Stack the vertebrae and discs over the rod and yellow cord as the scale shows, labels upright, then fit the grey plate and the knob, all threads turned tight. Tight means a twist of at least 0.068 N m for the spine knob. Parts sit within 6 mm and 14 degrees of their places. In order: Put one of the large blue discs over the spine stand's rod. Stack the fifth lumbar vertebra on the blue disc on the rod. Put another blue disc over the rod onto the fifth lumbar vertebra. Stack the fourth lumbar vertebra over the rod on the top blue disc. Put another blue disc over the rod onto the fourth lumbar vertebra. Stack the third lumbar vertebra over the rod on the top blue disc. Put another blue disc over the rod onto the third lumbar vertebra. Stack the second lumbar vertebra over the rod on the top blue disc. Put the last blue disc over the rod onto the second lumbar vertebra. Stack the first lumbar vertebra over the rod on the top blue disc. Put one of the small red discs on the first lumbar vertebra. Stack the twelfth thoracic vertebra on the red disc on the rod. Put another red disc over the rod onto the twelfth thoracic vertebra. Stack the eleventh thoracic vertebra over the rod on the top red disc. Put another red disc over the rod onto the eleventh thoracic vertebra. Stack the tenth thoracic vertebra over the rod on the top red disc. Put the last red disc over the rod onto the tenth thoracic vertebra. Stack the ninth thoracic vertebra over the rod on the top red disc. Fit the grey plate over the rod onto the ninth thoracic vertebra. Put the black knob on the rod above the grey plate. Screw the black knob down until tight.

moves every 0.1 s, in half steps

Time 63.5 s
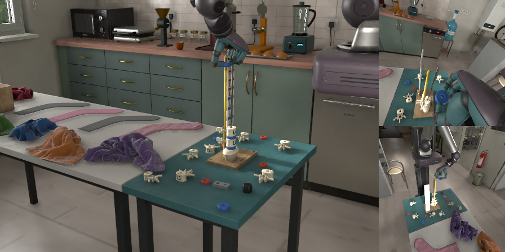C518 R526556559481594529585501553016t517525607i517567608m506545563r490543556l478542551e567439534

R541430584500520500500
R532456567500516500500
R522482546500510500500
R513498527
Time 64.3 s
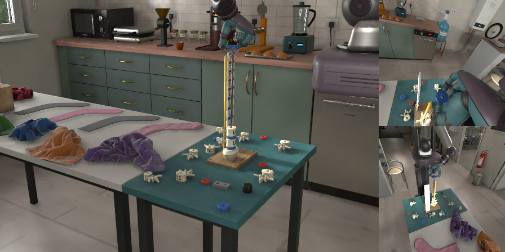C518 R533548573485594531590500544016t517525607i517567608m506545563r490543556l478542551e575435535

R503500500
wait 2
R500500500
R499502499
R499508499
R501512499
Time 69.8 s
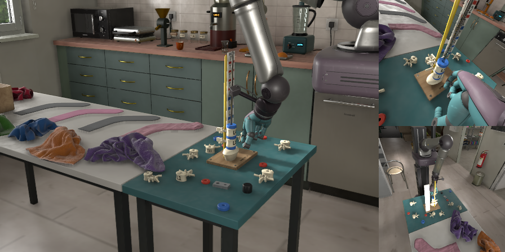C518 R540620553472596491497509600029t516517607i516577608m506543575r490540566l479539560e529486542

R528556468501414501500
R536550468504414504500
R542542468504414507500
R549532467503414508500
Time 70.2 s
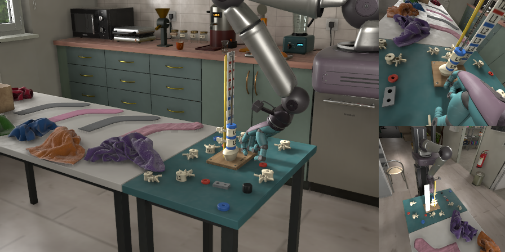C518 R546628547478595480451506587029t516517607i516577608m506543575r490540566l479539560e526504545

R553522465500412508500
R557514464499414510500e495602482
R555508464497418509500
R543504470496438507500
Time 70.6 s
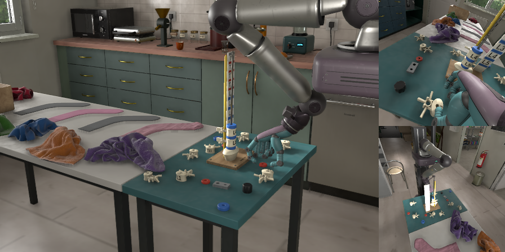C518 R555631541485595471416503554029t516517607i516577608m506543575r490540566l479539560e525520542

R531502480497458506500
R518502490497478503500
hold
hold
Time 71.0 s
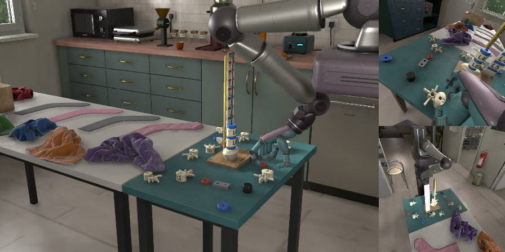C518 R558631539488594468409503542029t516517607i516577608m506543575r490540566l479539560e526526541

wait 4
R499500499
hold
hold
hold
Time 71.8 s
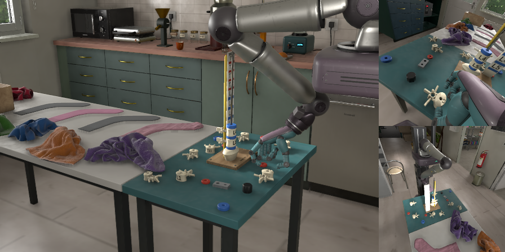C518 R558631539488594468409503542029t516517607i516577608m506543575r490540566l479539560e525526541

hold
R500508503
R497518503501500501500
R497528503
R499532501t500506500i500495500
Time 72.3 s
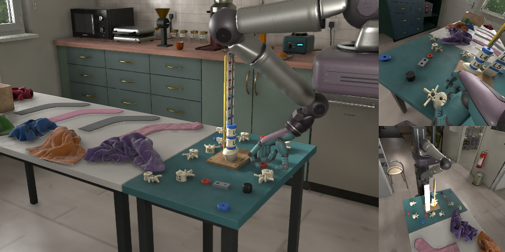C518 R557633539487594468409502542029t516517607i516577608m506543575r490540566l479539560e526528541

R500526500
R503518500i500495500
R501512501i501495500
Ri501495500
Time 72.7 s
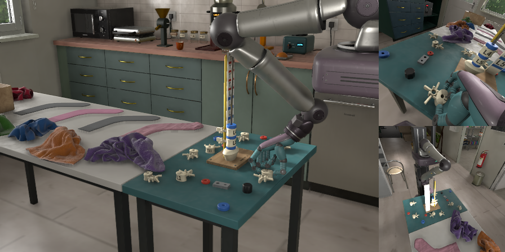C518 R557637540487594468409502542020t516522607i517571608m506543575r490540566l479539560e527530541

Rt500497500i500499500
R501502499t500500499i500498499m500500499r500500499l500500499
Rt500505498i501495498m500500497r500500497l501500497
Rt500508498i501493497
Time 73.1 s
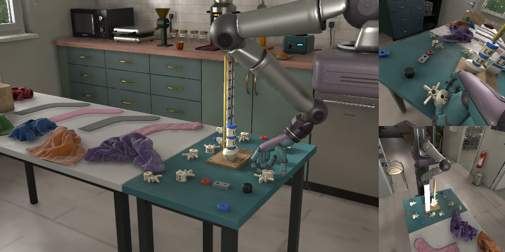C518 R557638540487594468409502542020t517521606i517569607m506543573r490540565l479539559e527531542

Rm500500497r500500497
Rt501509498i501491498m500500497r500500497l501500497
Rm500500497
Ri501491497m500500497r500500497
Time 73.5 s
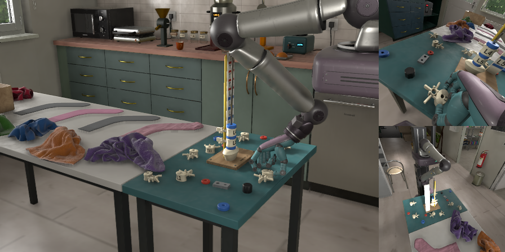C518 R557638540487594468409502542019t517523607i517569608m506543569r490540561l479539555e527531542

Rm500500497r500500497l500500498
hold
R503498500m500500497r500501497l500501498
R503496500
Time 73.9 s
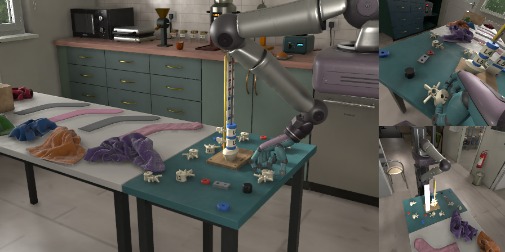C518 R557638540487594468409502542018t518523607i517569608m507544566r491540558l479539553e527531542

R499492501500502500500m500500497l500501499
R496488501500504500500
R479478507501516501500t499508497m500501498r499501499l500501499
R455462515504534501500e492434500
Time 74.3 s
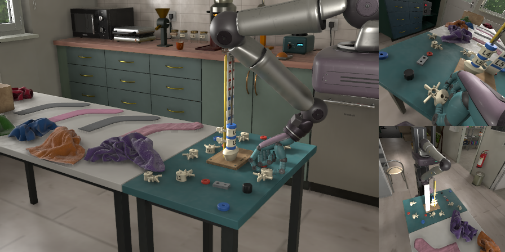C518 R556636540486594469410502544018t518523607i517569608m507544563r490541557l479540552e526529542

R431446522506554503500e487394502
R416434524506566503500m500501500r500502499l500501500e491372494
R411424523507574504500e496358485
R413418518507574504500
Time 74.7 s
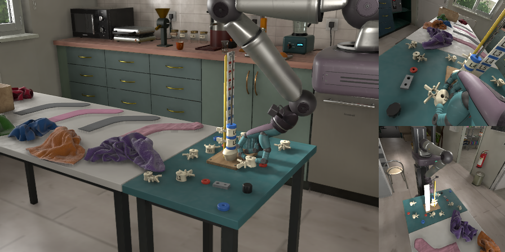C518 R545628544477595477426499568019t517523607i517569608m507545563r490542556l478542551e525510541

R418410513509574503500
R427404510509570503500
R435394507509568503500
R444388507507564504500
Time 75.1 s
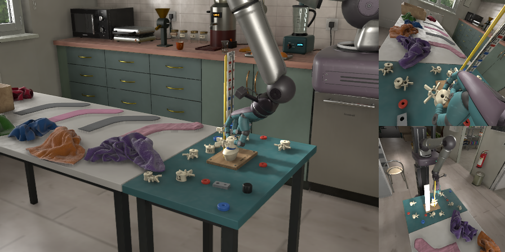C518 R529611547469595495464493593019t517523607i517569608m506545563r490543556l478542551e527485534

R452380504506562503500
R462374505506558503500
R472368503504554501500
R480364506503548503500
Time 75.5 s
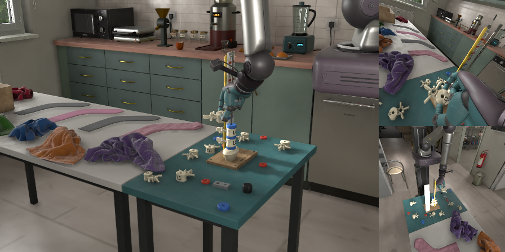C518 R521591548468594509497489599019t517523607i517569608m506545563r490543556l478542551e538460523

R493360510503544503500
R503358517500538503500
R513360524500534503500
R523364534497530503500
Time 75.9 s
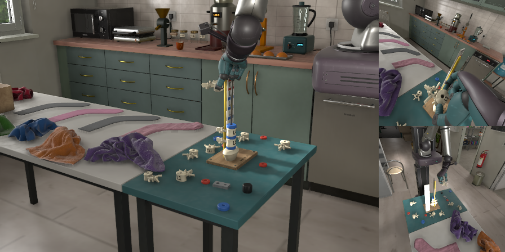C518 R521568551469594517519489597019t517523607i517569608m506545563r490543556l478542551e558440518

R532374545494526503500
R539386555492522503500
R543406567490516504500
R545428577489512506500
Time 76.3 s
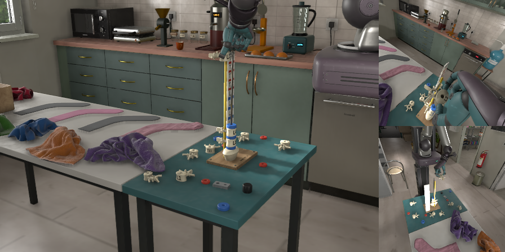C518 R525551558470594518532492595019t517523607i517569608m506545563r490543556l478542551e581429517

R541454579487510504500
R534478572489508503500
R525498555492506503500
R515508537
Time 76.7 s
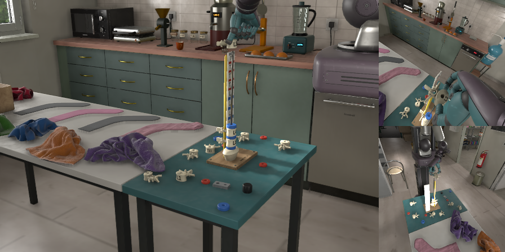C518 R531543570468594513537500593019t517523607i517569608m506545563r490543556l478542551e591427517

R509510520
hold
hold
hold
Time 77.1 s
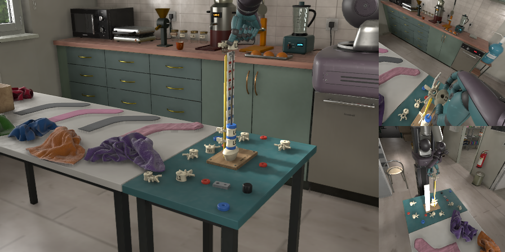C518 R532545573468594512538501593019t517523607i517569608m506545563r490543556l478542551e590427518

hold
R501502499500494500500
R501504499500490500500
R501508499500490500500
R501512499
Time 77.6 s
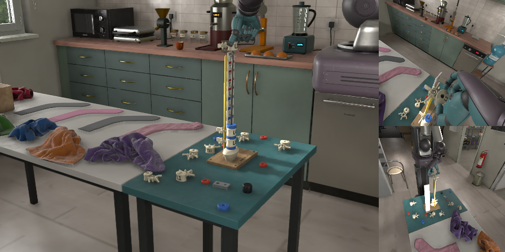C518 R532546573468594511534501594019t517523607i517569608m506545563r490543556l478542551e590427518

R503516500
R503518500
R503524500
R503528500
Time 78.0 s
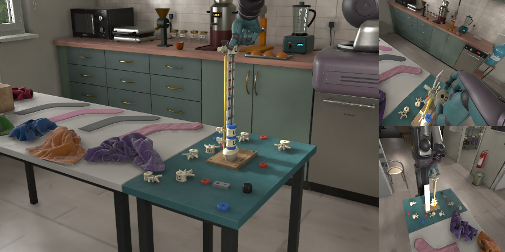C518 R532549573468594511533501594019t517523607i517569608m506545563r490543556l478542551e587428520

R503530500
R503534500
R503546500
R503564500
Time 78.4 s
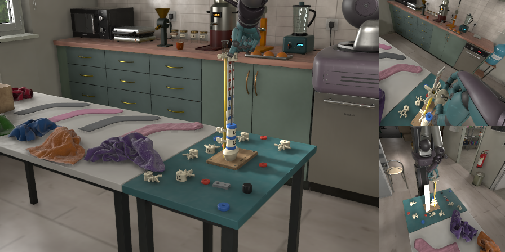C518 R532554573467594511533501594019t517523607i517569608m506545563r490543556l478542551e581430522

R503586500
R503606500
R503624500
R503638500
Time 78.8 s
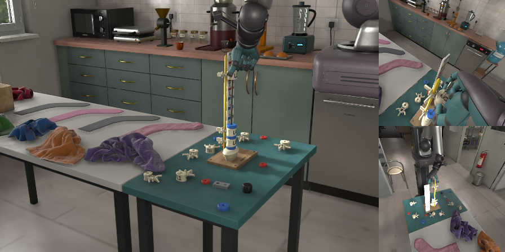C518 R532571573468594511533501594019t517523607i517569608m506545563r490543556l478542551e564439529

R501644499
R501644499
R503622500
R504596499
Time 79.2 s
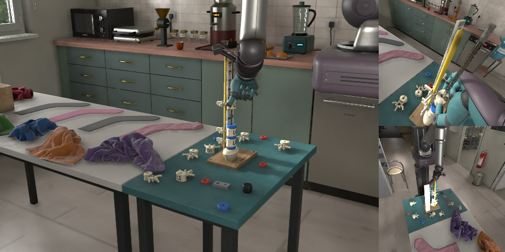C518 R532594573468594511533501594019t517523607i517569608m506545563r490543556l478542551e544459539

R504566499
R503544500
R503528500
R503518500
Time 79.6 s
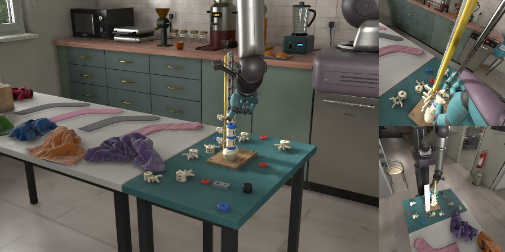C518 R532603573468594511533501594019t517523607i517569608m506545563r490543556l478542551e538468543

R503510500
R501508501
hold
hold
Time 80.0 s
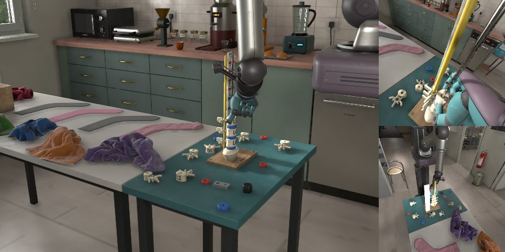C518 R532605573468594511533501594019t517523607i517569608m506545563r490543556l478542551e538470544

hold
Rt500506498i502493497
Rt500502499i501497499
R503498500t500499500i500501500
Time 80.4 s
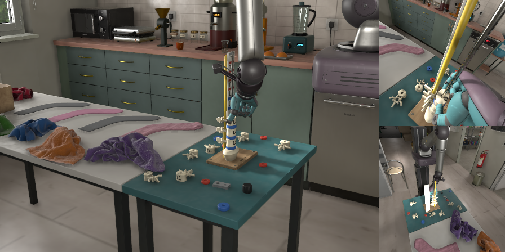C518 R532605573468594511533501594019t517523607i518569608m506545563r490543556l478542551e538470544

Rt500496500i499503500
Rt499494501i499505500
Rt498493500i499508499m500499505r500498504l501498502
Rt499497500i499505500m500499506r500499504l500499503
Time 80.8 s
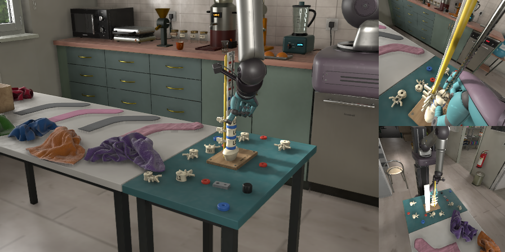C518 R532605573468594511533501594027t516517607i516574608m507545564r490543556l478541551e538470544

Rm500500506r500498507l501498506
Rm500500506
Rm500499505r500500504l500500503
R503498500m500499504r500500502l500500502
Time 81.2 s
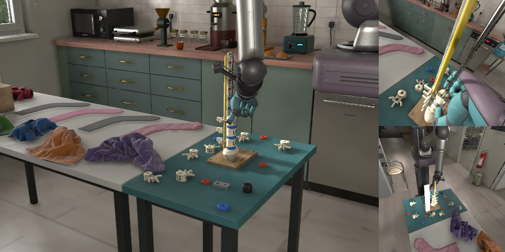C518 R532605573468594511533501594029t516516607i516577608m507544572r490541563l479540557e538470544

R508494494r500500502l500500502
R517490486
R524484467500502497500r500500502
R525484446497504494500t500502499i500499499
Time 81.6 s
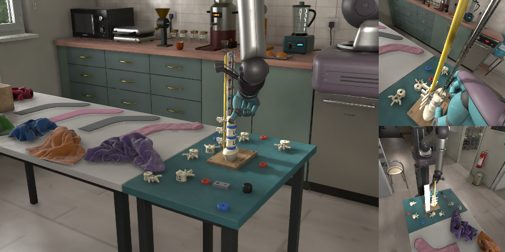C518 R534604571468594511533501594029t516516607i516577608m506543574r490541565l479540559e538469543

R513490418497508492500
R501500392496508490500i500499500
R488514371496510490500e468516430
R481528359497508492500r500499500e461534431
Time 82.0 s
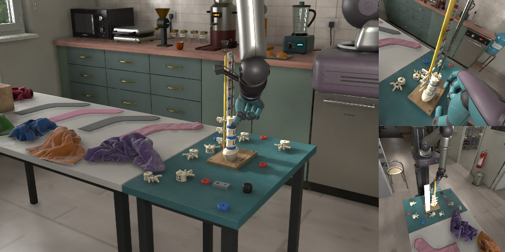C518 R535603555473596510537501593027t516518606i516576608m506543574r490541566l479540559e535468533

R474542352497508494500e454552427
R471552352499506496500
R469560351500504500500
R468566352500502503500
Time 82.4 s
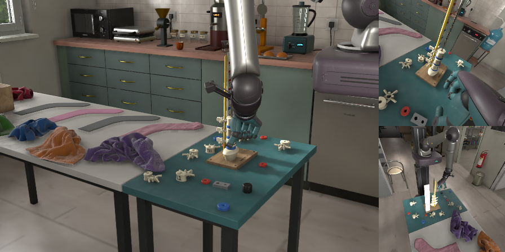C518 R530611531476596511541500591026t516518606i516576608m506543574r490540566l479540559e527478521

R468572355501502504500
R467574356502500507500
R468574363503500508500
R471570372504498510500
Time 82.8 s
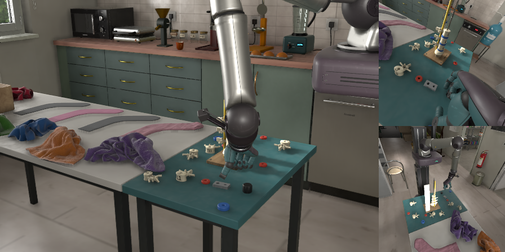C518 R524623507473595513542500591026t516518606i516576608m506543574r490540566l479540559e521493505

R479556401503500508500
R485538432
R492520465
hold
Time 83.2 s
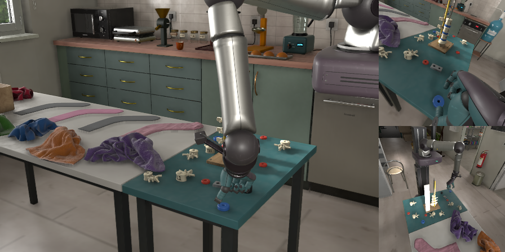C518 R520631494470594514542500591026t516518606i516576608m506543574r490540566l479540559e521503495

hold
hold
hold
R504514507
R506528514501498501500
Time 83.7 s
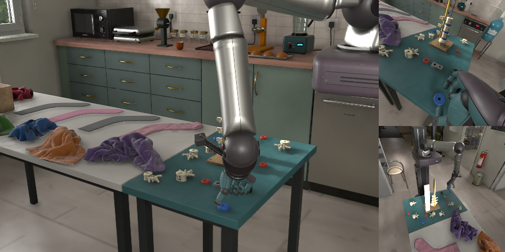C518 R520631493470594514542500591026t516518606i516576608m506543574r490540566l479540559e521504494

R507542515
R507544513t501504500i501495500
R506538508
R504530504i501495500
